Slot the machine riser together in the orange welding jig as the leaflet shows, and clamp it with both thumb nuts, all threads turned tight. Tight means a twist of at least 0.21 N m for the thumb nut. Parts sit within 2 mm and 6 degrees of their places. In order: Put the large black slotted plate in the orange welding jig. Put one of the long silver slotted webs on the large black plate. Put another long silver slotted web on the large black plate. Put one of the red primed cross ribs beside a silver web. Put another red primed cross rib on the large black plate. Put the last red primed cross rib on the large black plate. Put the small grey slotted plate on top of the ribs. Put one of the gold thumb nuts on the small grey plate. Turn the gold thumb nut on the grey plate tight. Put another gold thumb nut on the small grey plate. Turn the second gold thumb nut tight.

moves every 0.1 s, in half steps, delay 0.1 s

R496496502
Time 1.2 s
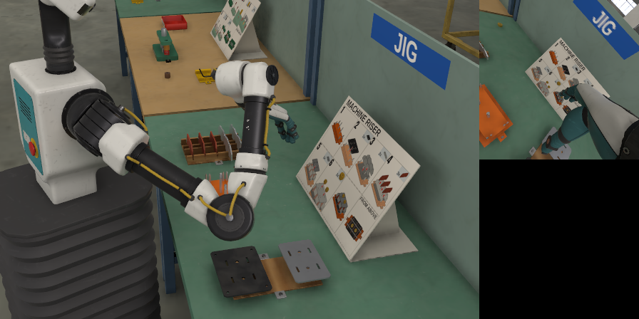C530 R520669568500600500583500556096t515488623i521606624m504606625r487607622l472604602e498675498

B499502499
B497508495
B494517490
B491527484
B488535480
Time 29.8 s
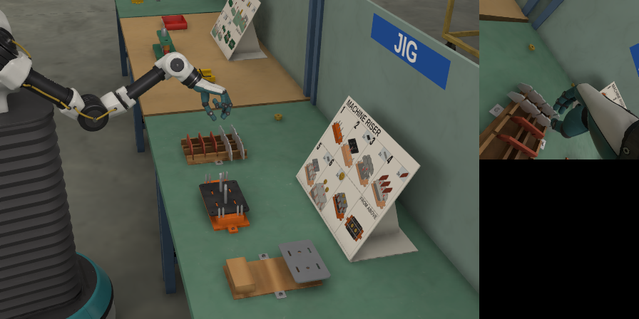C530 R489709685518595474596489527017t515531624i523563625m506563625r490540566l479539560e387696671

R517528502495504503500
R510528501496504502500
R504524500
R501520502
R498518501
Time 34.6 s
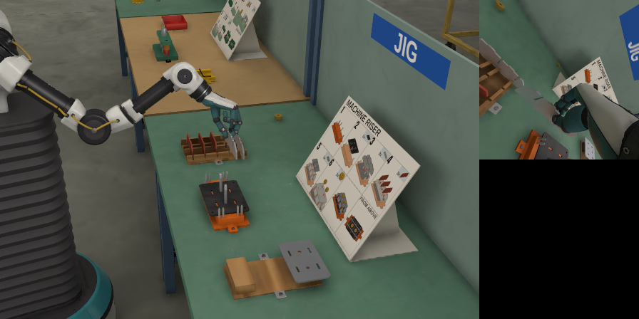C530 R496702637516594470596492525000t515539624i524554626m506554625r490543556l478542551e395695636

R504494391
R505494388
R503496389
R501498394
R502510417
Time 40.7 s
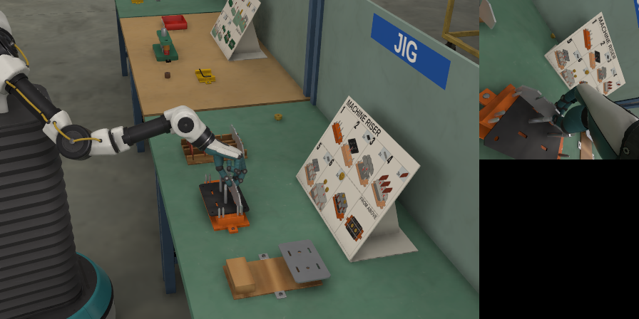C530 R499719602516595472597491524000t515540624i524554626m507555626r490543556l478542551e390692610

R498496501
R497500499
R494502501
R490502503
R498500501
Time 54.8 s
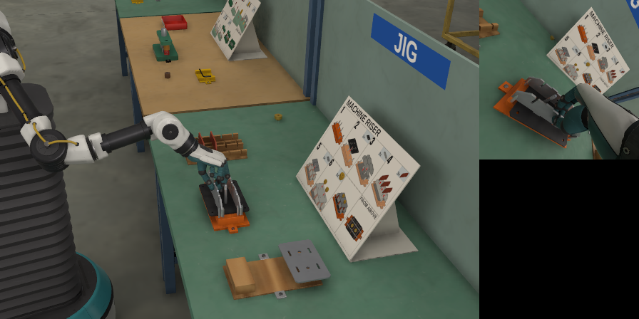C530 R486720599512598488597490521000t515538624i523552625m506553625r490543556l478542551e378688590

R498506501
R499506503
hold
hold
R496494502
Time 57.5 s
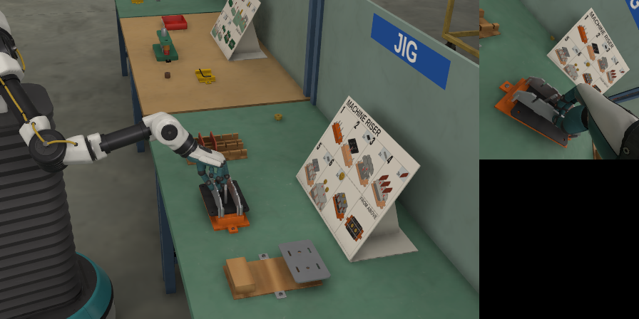C530 R486720599512599488597491521000t515539624i523552625m506554625r490543556l478542551e378688590

R498484501
hold
hold
hold
R498496501
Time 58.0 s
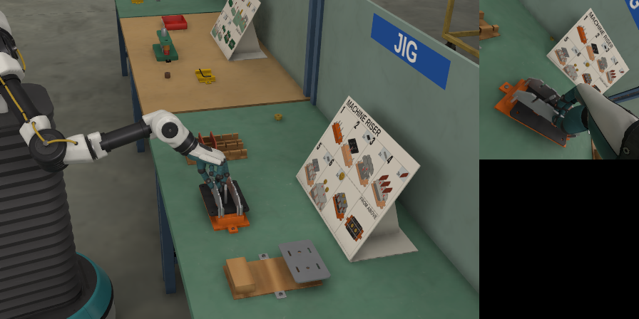C530 R486719599512599488597491521000t515538624i523552625m506554625r490543556l478542551e378687590

R497500499
R494504501
R492504502
R498500501
R504500500
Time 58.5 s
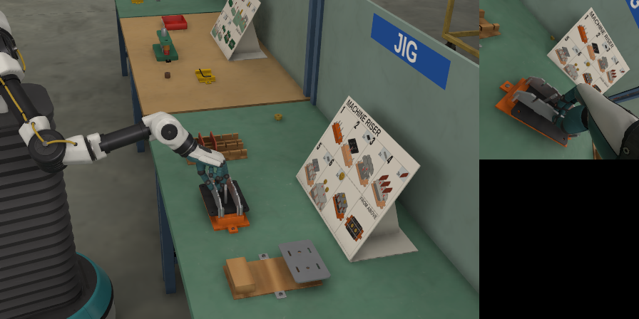C530 R486720599512599488597491522000t515539624i523552625m506554625r490543556l478542551e378687590

R503504501
R496506502
R494506501
hold
hold
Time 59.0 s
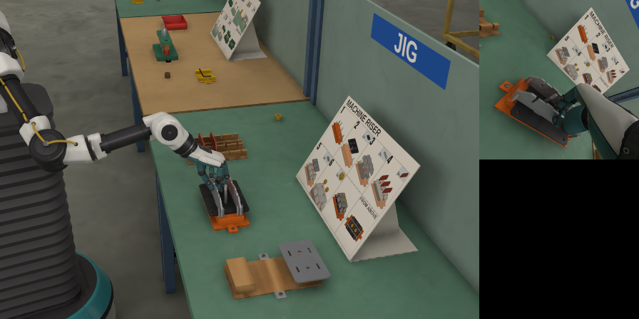C530 R487720599512598488597490522000t515538624i523552625m506553625r490543556l478542551e378688591

R496494502
R496484502
R496482502
hold
R496490502
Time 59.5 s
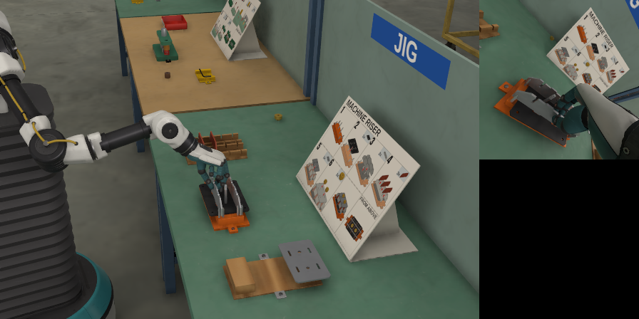C530 R486719599512599488597491521000t515538624i523552625m506553625r490543556l478542551e378687590

hold
hold
R498498501
R496502502
R493504504
R492502502
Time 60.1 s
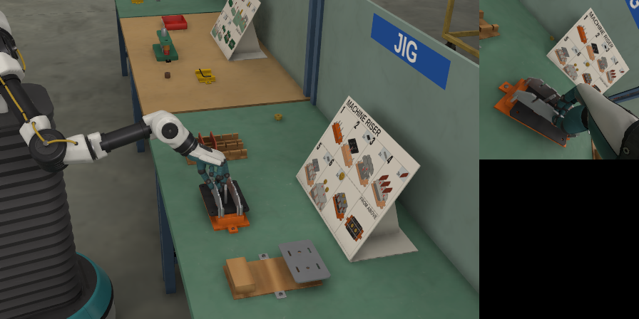C530 R486719599512599488597491521000t515538624i523552625m506553625r490543556l478542551e378687590

R498500501
R506500499
R503502501
R496502502
R494502501
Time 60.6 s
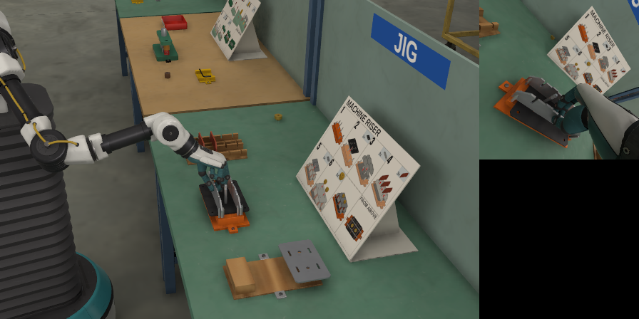C530 R487721599512599488597491522000t515538624i523552625m506553625r490543556l478542551e378688591

hold
hold
hold
Rt500505498i499497499m500498499
R496496502t501500500i500499500m500499500
R496474502t500498500i500502500m500502500
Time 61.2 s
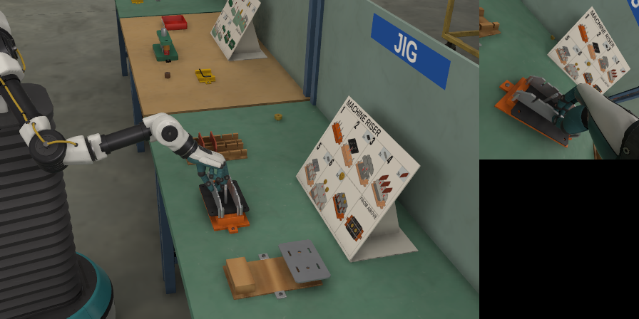C530 R486721599512599488597491522000t515538624i523552625m506553625r490543556l478542551e378688591

R497446504t500496500i500504500m500504500
R494416515501500497500t500496500i500505500m500505500
R488408532502500495500t500498500i500506500m500505500r500499501l500499501
R477432563505498488500m500504500r500500503l500500503
R471468592506498483500i500503500r500499504l500499504
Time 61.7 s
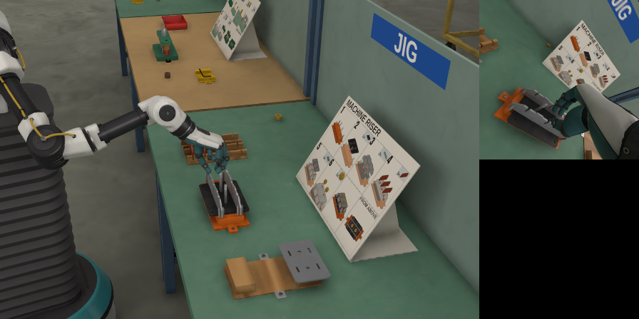C530 R485704605516598490597486522011t515533624i523559625m506559625r490542557l478541552e378682586

R466496608508498482500r500497505l501497504
R465502611511500483500m501500500r500498506l501498505
R465504611513498486500
R468502609514498492500t500499500r500501503
R468502609516496500500r500500502l500500502
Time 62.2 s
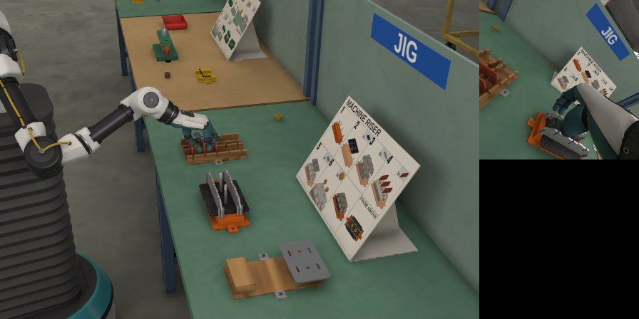C530 R477705630529596498594472521012t515534624i523560625m506560625r490540564l479539558e373693592

R469502610519496506500
R470502608521494513500
R473502608524494519500
R473502608526492522500
R474506606526492527500
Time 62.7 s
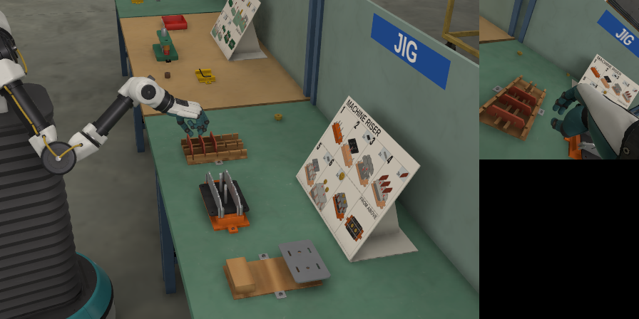C530 R468706660517597519596479520013t515533624i523560625m507560625r490540566l478539560e375709621

R474522594525492525500
R479542578521494521500
R485554547512498514500
R493550520506500506500
R496532505
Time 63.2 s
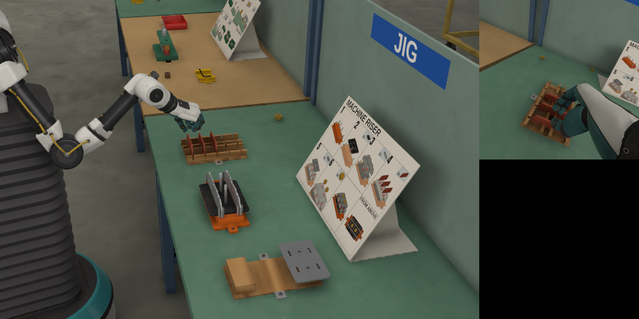C530 R464717677501594533597492521013t515533624i523560625m507560625r490540566l478539560e373713635

hold
hold
hold
R498512501499498498500t500498500i500503500m500503500
R498528501
R498536501
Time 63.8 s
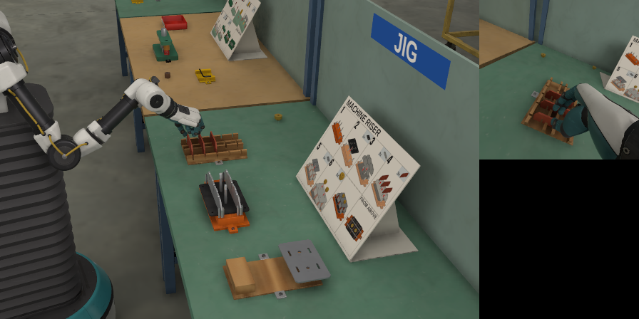C530 R464720677501594533597491522015t515532624i523562625m507562625r490540566l478539560e371714634

R498528501
R498516501
hold
hold
hold
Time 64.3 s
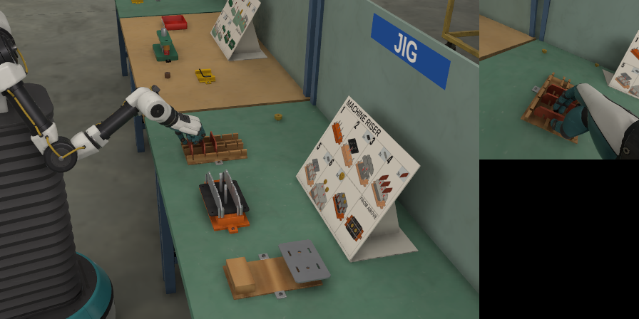C530 R464726677501594533597491522017t515531624i523563625m507563625r490540566l478539560e369715634

Rt500505500i500495500m500495500
hold
Ri500494500m500495500
Rt500504500i500494500m500495500
Rt500504500i500494500m500495500
Ri500494500m500495500
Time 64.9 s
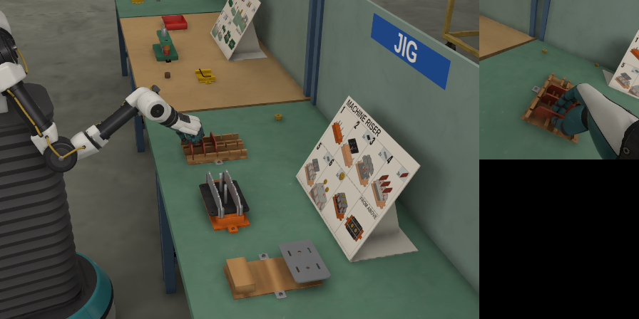C530 R464726677501594533597491522005t515536624i524556626m507556625r490540566l478539560e369715634

Rt500504500i500495500m500495500
Rt500503499i499497499m499499499
Rt501508497i499496498m499498498r500500498l501500498
Rt501512495i498495497m499496497r500500497
Ri499497498l501500497
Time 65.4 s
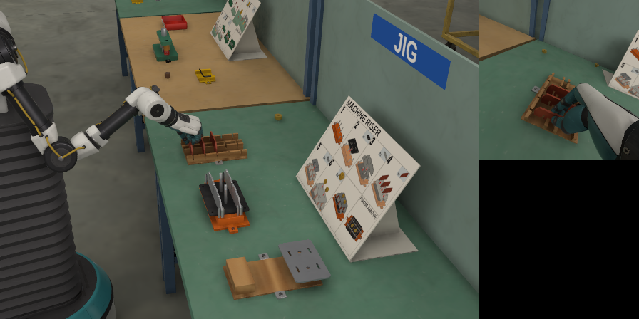C530 R464726677501594533597491522000t515537625i523551626m506553625r490540565l479539559e369715634

Rt502514496i499496498m500495499r500500497l501500497
Rr500500497
Rl500500498
R498488501i499496498m500496498r500500497l500500498
R498474501
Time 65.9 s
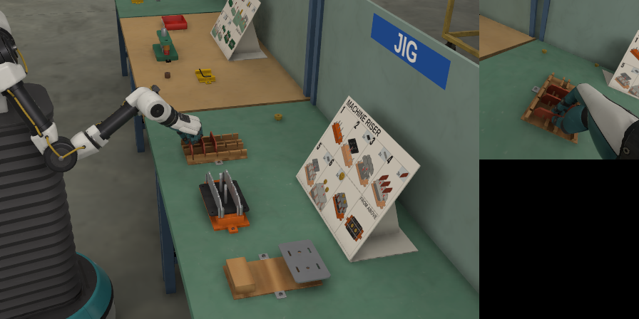C530 R464726677501594533597491522000t515537625i523551626m506552625r490540561l479539555e369715634

R498454501i499496498r500501497l500501498
R496438502
R499422498500502500500
R501406490500504500500r499501498l500501498
R509410470500514500500
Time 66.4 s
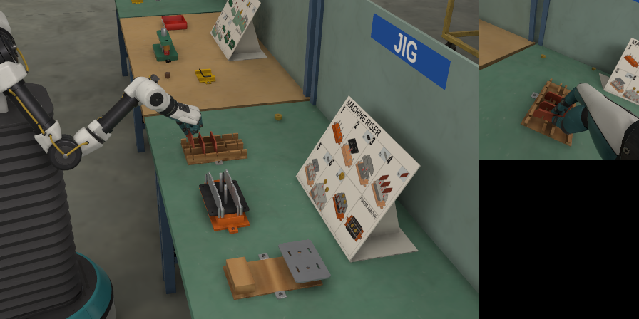C530 R464715677501594533597491522000t514537625i523550626m507553626r490541558l479540553e374713635

R516434446500526500500
R520464428500536500500r500502499l500501499
R522484419500538500500
R523494421500538500500
R523496421500540500500
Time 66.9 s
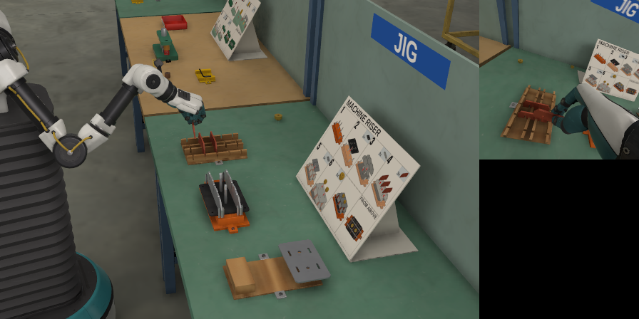C530 R469701661510594532600491496000t514537625i523550626m507553626r490543556l478542551e380706622

R523496421500540500500
R523496421500540500500
R523496421498540501500
R521496422498540501500
R522496424499538498500
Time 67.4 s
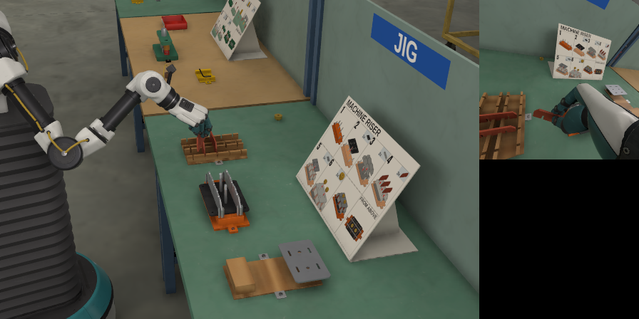C530 R477701640520594527592492461000t514537625i523550626m507553626r490543555l478542550e381702613

R524496423499538498500
R523496421500540500500
R522494424498540501500
R521496422498540501500
R524496423497540499500
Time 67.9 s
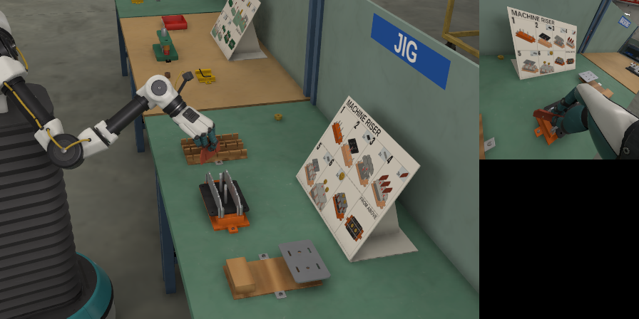C530 R483701622527594520576492435000t514537625i523550626m507553626r490543555l478542550e383699610

R524496423499540498500i500498498
R524494423499540498500
R524494423500538500500
R522496424498538501500
R523498426498538501500
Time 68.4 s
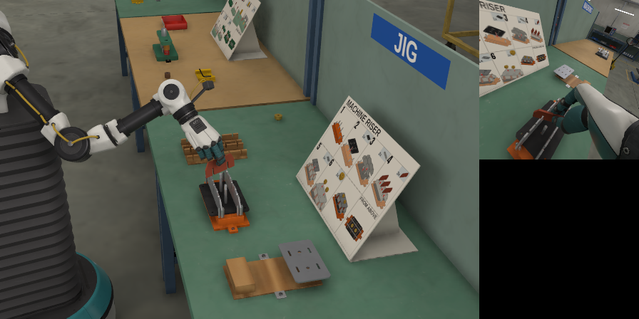C530 R491701599532594509547492412000t514537625i524550626m507553626r490543555l478542550e391692612

R522504428497538499500
R518516445499530498500
R508532468500518500500
R500532488
R497514499497502499500
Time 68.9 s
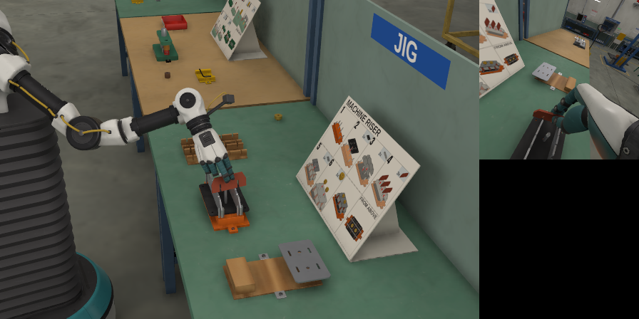C530 R496707585533595501523493403000t514537625i524550626m507553626r490543555l478542550e396687616

hold
R496494502
hold
R496496500502502499500t503514495
R495494498505508502500
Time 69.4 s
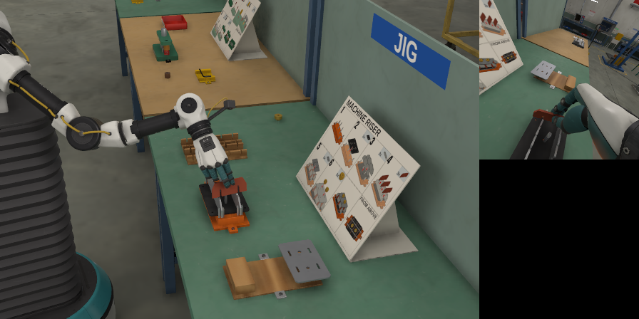C530 R496708585533594500523492403000t514537625i524550626m507553626r490543555l478542550e396688616

R496494497508514502500
R496492497511518503500
R494496497509518504500
R495494498506512503500
hold
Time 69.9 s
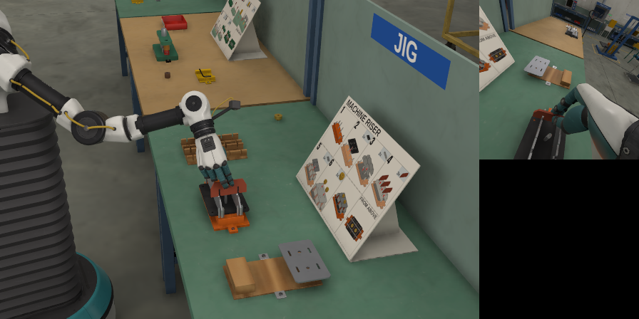C530 R496708584531595502510499400000t514537625i524550626m507553626r490543555l478542550e400684619

hold
hold
R496496502497500499500
R496500502496500502500
R496508502
R498514501
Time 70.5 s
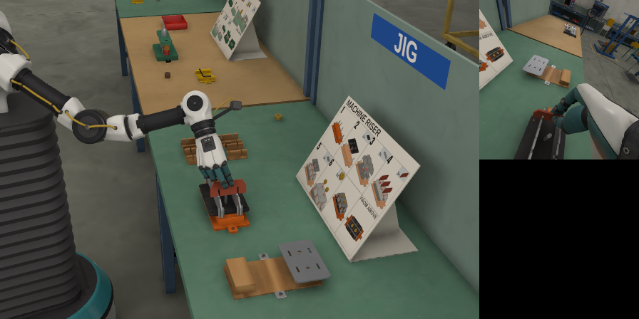C530 R496708584530595501510499400000t514537625i524550626m507553626r490543555l478542550e400684620

R496522500t504515495i499498499m499494497
R496522500
R496516500
R496508502
R496506502
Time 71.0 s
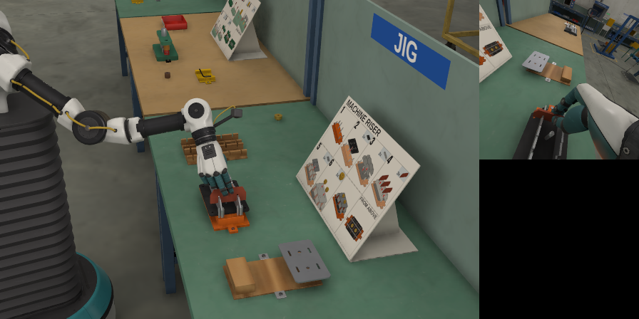C530 R496714584529596501510498400000t515537625i523550626m506553625r490543555l478542550e400685620

R496508502
R496506500
hold
hold
hold
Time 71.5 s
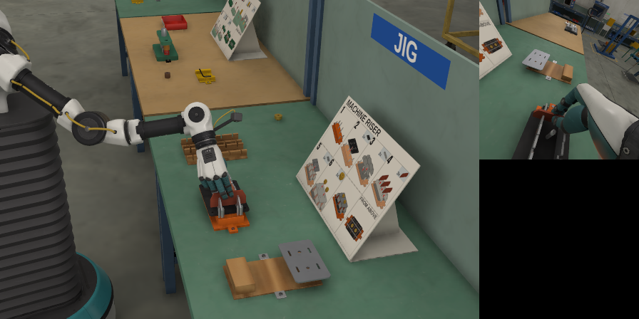C530 R496717584529596501510498400000t515537625i523550626m506553626r490543555l478542550e399686621

R496502502
R496512502
R496518502
R496514502
R496506502
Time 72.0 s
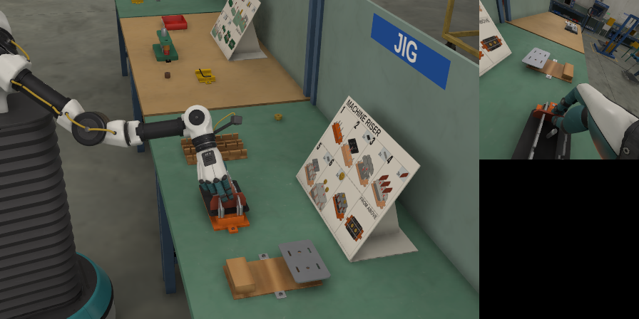C530 R496719584529596501510498400000t515537625i523550626m506553626r490543555l478542550e399686621

hold
hold
Rt502508498i500499500m500497499
R496496502t499500500i500501500m500499500
R496474502t500498500i500502501m500502500
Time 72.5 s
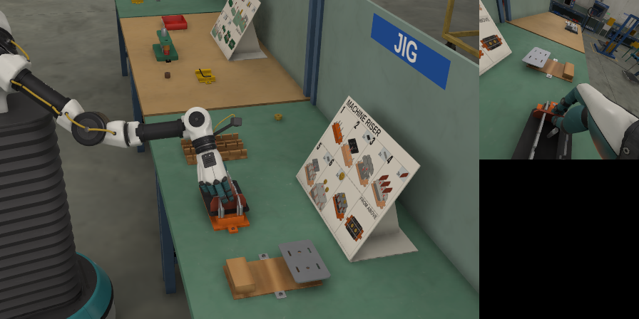C530 R496720584530595501510498400000t515537625i523551626m506553626r490543555l478542550e399686621

R497448504t500496500i500505501m500504500
R494418515499494498500t501494499i500511501m500508499r500499502l500499501
R489412529499486498500t501496500i500508499r500496504l501498505
R483434548499474498500t500499500i500506499m500504500r500499505l500499504
R483468564502466499500t500502500i501503499r500499503l501498504
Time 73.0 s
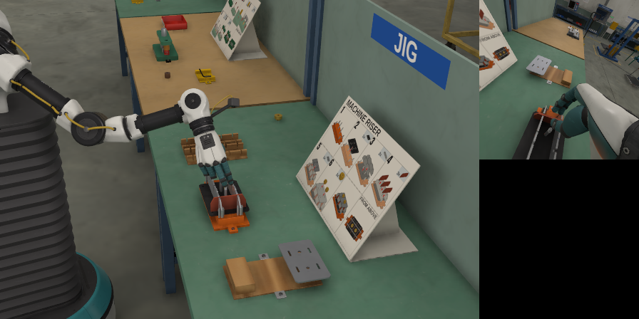C530 R494704589530595503519497402014t515531625i523559625m506561625r490540559l478540554e398686618

R481492574502462499500r500501505l500499504
R481498574501462497500l501499504
R481500574499462498500
R482500576499460498500r500500502
R481498577501460497500l500500501
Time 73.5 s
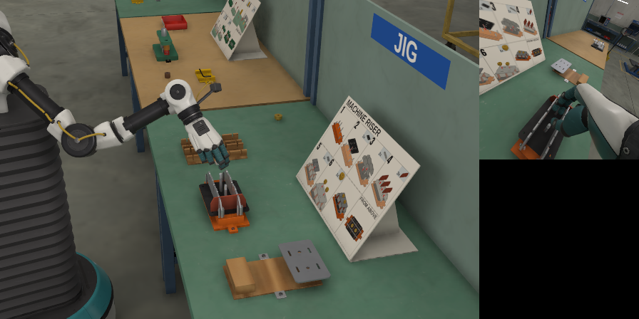C530 R490704608529595513550497414013t515533624i524560626m506561625r490541564l479539559e390695616

R481500574501462497500
R482500576501462497500r500499501
R482500576499460498500
R482498576499462498500
R481500577502460499500
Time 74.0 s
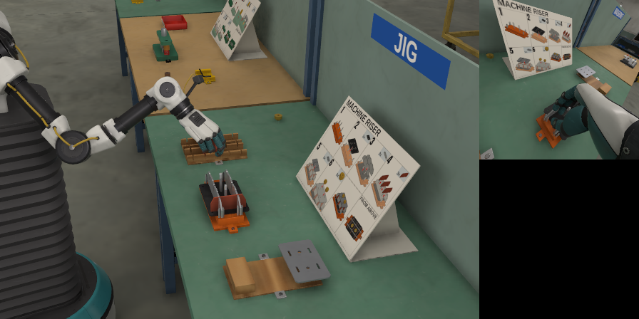C530 R485705628524595521576495436013t515533624i524560626m506561625r490540566l478539559e385701618

R482498576502460499500
R484498575501460497500
R482498576501462497500
R482500576501462497500
R482498576501462497500
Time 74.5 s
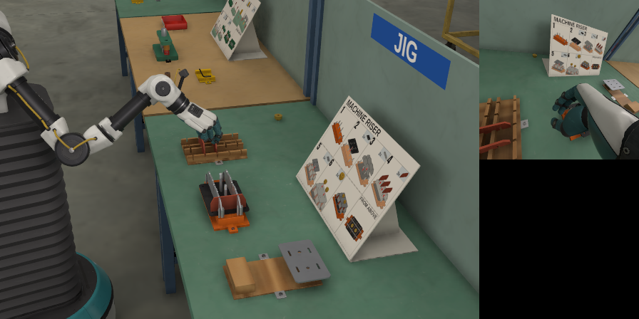C530 R481706647517594529594494465013t515533624i524560626m506561625r490540566l478539559e383704624

R482500576499462498500
R482498576499460498500
R483500578499460498500
R483500578501462497500
R484504575501462497500
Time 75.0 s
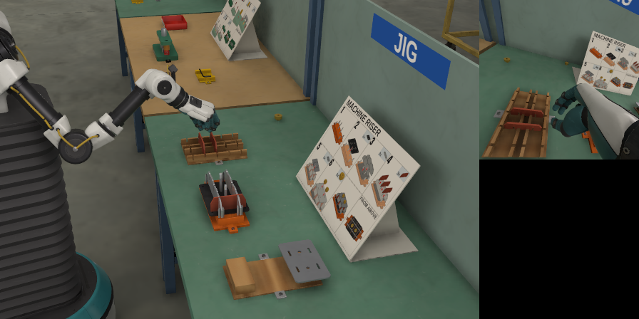C530 R477707667508594532600492499013t515533624i524560626m506561625r490540566l478539559e383706633

R483522569501464497500
R486540562501468497500
R488550541500480500500
R493548520
R496530505500498500500
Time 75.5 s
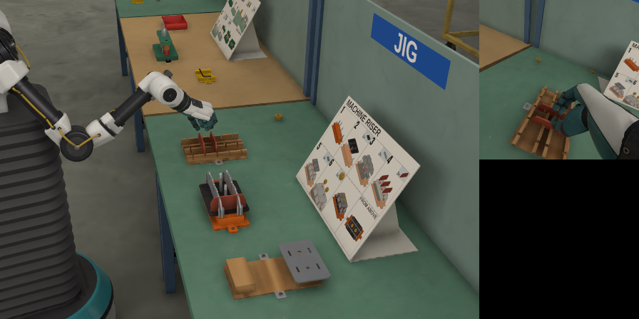C530 R474715679501594533597492521013t515533624i524560626m506561625r490540566l478539559e381708640

R498510501
hold
hold
R496512502t500497500i500503500m500502500
R495530503
R495536503500498500500m500502500
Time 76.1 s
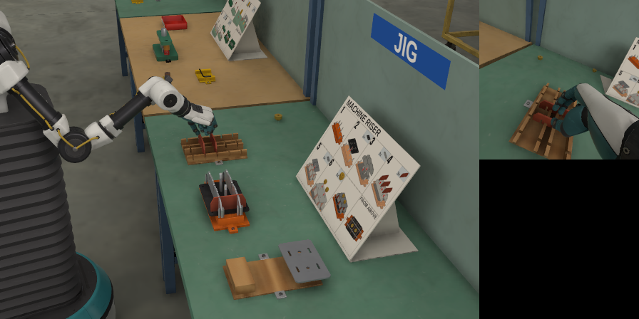C530 R474719679501594534597491521013t515533624i524561625m506561625r490540566l478539559e379710640

R496528502
R498514501
hold
hold
hold
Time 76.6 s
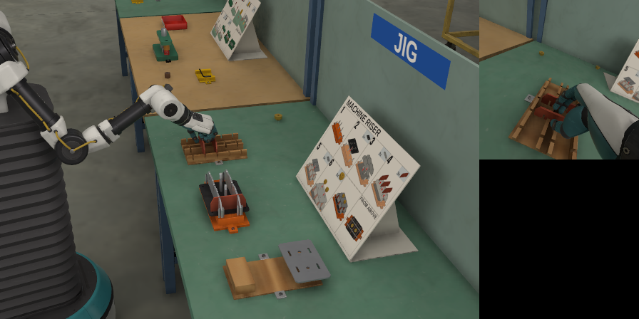C530 R473726680501594534597491522018t515530624i524563626m506563625r490540566l478539559e377711639

Rt500506500i500494500m500495500
hold
Ri500494500m500494500
Rt500505500i500494500m500494500
Rt500505500i500494500m500494500
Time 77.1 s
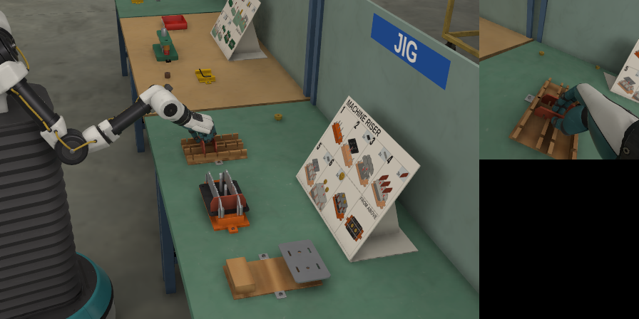C530 R473726680501594534597491522005t515536625i524557626m506557626r490540566l478539559e377711639

Rt500505500i500494500m500494500
Rt500502499i499498499m500499499
Rt501506497i499497498m499498498r500500499l500500499
Rt501511496i498496498m499496497r500500497l501500497
Rt502513496i499495498
